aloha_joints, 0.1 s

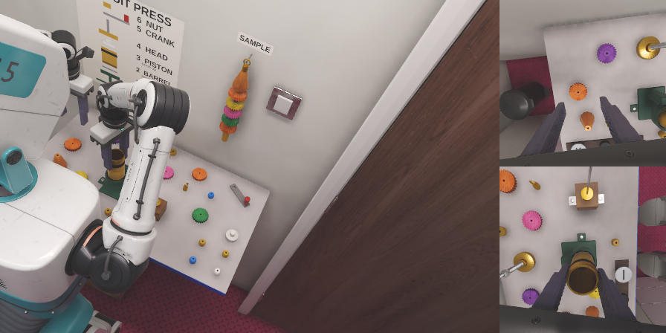R joints 142 -3 -139 101 -28 50 159, 397 -13 148, 0 1 -100, -97 24 0, 49. L joints 117 36 -116 96 111 -79 53, 481 185 148, 0 0 -100, 1 -100 0, 62. Torso joints 376. Base. Camera -226 -420 1091, 65 3 -76, 33 -91 24
[2.034, 0.625, -2.031, 1.670, 1.930, -1.373, 0.932, 0.49, 2.482, -0.060, -2.425, 1.769, -0.490, 0.868, 2.767, 0.38, 0.376, 0.000, 0.000, 0.000]

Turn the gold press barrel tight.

[2.034, 0.626, -2.031, 1.671, 1.930, -1.373, 0.932, 0.49, 2.488, -0.072, -2.431, 1.765, -0.476, 0.872, 2.804, 0.50, 0.376, 0.000, 0.000, 0.000]
